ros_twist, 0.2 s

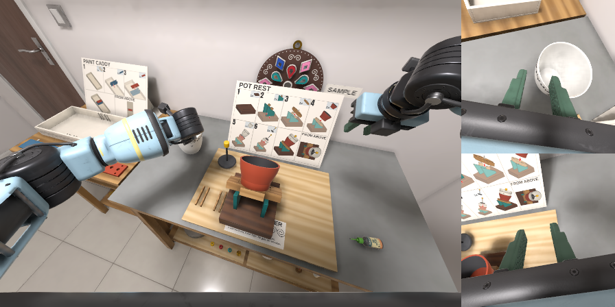R 524 -327 1068, 50 -13 -85, -26 -97 0, 36. L 675 199 914, 58 40 -71, 63 -78 7, 34. Base. Head 0 47. Camera 178 -1 1345, 68 0 -73, 0 -100 0

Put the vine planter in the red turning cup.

right_twist: {linear: {x: 0.005, y: -0.014, z: 0.002}, angular: {x: -0.03, y: -0.01, z: -0.01}}
right_gripper: {position: 0.036}
left_twist: {linear: {x: 0.057, y: 0.037, z: -0.061}, angular: {x: -0.03, y: -0.04, z: 0.06}}
left_gripper: {position: 0.034}
cmd_vel: {linear: {x: 0.000, y: 0.000}, angular: {z: 0.00}}
head: {pan: 0.00, tilt: 0.00}
